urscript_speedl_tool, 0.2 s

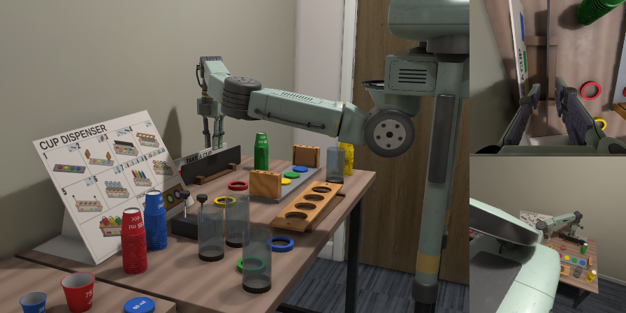R -75 392 1604, 0 100 0, 82 0 -57, 26. Base. Camera 507, 0 26 96, 100 1 0

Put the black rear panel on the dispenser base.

speedl(in_tool([0.000, 0.001, 0.006, 0.00, 0.00, 0.05]), a=5)
rq_move(212)
set_base([0.000, 0.000, 0.00])
